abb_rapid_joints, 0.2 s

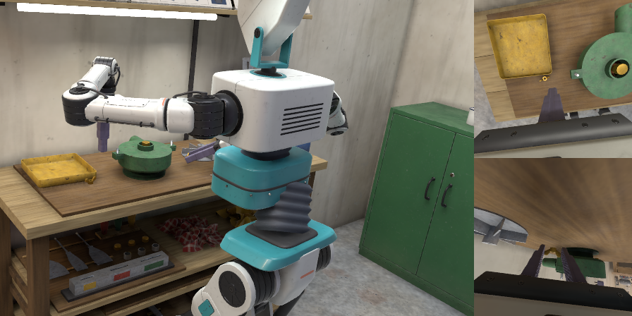R joints 32 62 -63 120 -158 27 -140, 502 -139 50, 68 53 -51, -61 79 0, 43. L joints 83 39 -76 86 -96 99 41, 523 221 139, 0 0 -100, -9 -100 0, 0. Torso joints 313. Base. Camera -802 1047 708, 63 -70 -34, -71 -70 12
T_ROB_R: MoveAbsJ [32.4,61.7,-63.1,119.9,-158.2,26.6,-140.2], vmax, fine, tool0;
T_ROB_R: g_MoveTo 42.8;
T_ROB_L: MoveAbsJ [83.5,39.0,-76.5,86.2,-95.9,98.8,41.0], vmax, fine, tool0;
T_ROB_L: g_MoveTo 0.0;
Set_torso [313.0];
Set_base [0.0,0.0,0.0];

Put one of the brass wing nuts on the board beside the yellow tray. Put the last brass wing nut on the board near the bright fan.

T_ROB_R: MoveAbsJ [28.3,60.0,-60.7,117.9,-159.4,25.5,-141.8], vmax, fine, tool0;
T_ROB_R: g_MoveTo 38.3;
Set_base [-0.2,0.0,0.0];
